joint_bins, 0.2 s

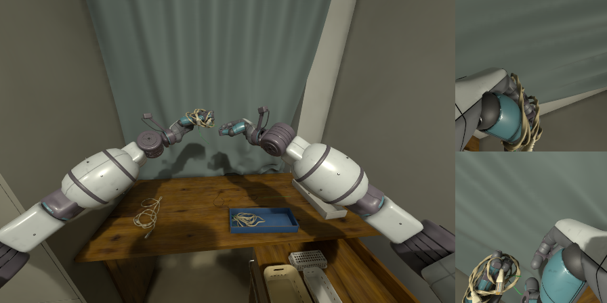R joints 81 37 -49 108 42 -40 112, 799 30 610, 24 96 -16, 97 -24 4, 7, tips 24 38 133, 26 78 135, 9 54 92. L joints 79 44 -48 97 124 -13 51, 817 75 663, -1 -95 30, -100 1 0, 0, tips 23 -49 155, 30 -67 156, 7 -55 152. Torso joints 520. Base. Head 0 23. Camera 177 0 770, 92 0 -39, 0 -100 0

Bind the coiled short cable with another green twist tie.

124 122 134 132 112 121 140 12 128 126 128 128 128 128 128 128 128 128 128 127 129 128 129 129 0 128 128 128 128 128 128 128 128 128 128 128 128 128 128 128
